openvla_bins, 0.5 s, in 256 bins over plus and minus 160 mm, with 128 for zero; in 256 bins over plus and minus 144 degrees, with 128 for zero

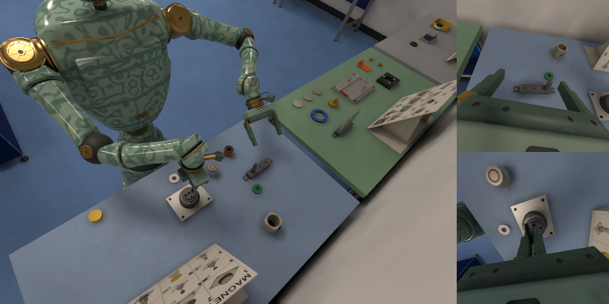R -119 108 802, -10 56 82, 57 71 -41, 5. L 150 -57 905, 36 93 10, -86 37 -36, 110. Base. Camera 855, 10 -56 -82

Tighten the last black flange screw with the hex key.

129 132 126 123 152 164 1 128 128 128 128 128 128 254 128 128 128
